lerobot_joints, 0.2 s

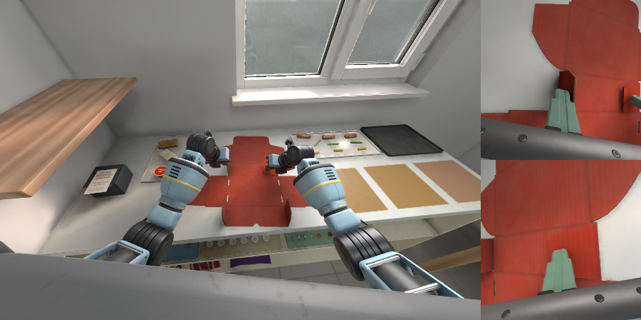R joints 56 5 -26 65 36 -69 11, 638 -81 24, 39 42 -82, 23 -91 -35, 0. L joints 50 1 -16 81 16 -83 19, 620 119 62, 45 -24 -86, -4 -97 25, 0. Torso joints 482. Base. Head 5 46. Camera 137 6 585, 69 6 -72, 9 -100 0
{"right_j1.pos": 56.1, "right_j2.pos": 5.2, "right_j3.pos": -26.1, "right_j4.pos": 65.1, "right_j5.pos": 35.9, "right_j6.pos": -69.2, "right_j7.pos": 11.3, "right_grip.pos": 0, "left_j1.pos": 50.2, "left_j2.pos": 1.2, "left_j3.pos": -16.2, "left_j4.pos": 80.5, "left_j5.pos": 16.5, "left_j6.pos": -82.9, "left_j7.pos": 18.9, "left_grip.pos": 0, "t1.pos": 482.2, "forward.pos": 0.0, "left.pos": 0.0, "turn_left.pos": 0.0, "pan.pos": 4.9, "tilt.pos": 46.0}

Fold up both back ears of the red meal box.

{"right_j1.pos": 56.2, "right_j2.pos": 4.9, "right_j3.pos": -26.3, "right_j4.pos": 63.9, "right_j5.pos": 36.0, "right_j6.pos": -68.8, "right_j7.pos": 11.0, "right_grip.pos": 0, "left_j1.pos": 50.5, "left_j2.pos": -1.7, "left_j3.pos": -16.4, "left_j4.pos": 76.2, "left_j5.pos": 18.2, "left_j6.pos": -78.1, "left_j7.pos": 17.9, "left_grip.pos": 0, "t1.pos": 481.5, "forward.pos": -0.1, "left.pos": 0.1, "turn_left.pos": 0.0, "pan.pos": 4.8, "tilt.pos": 45.9}
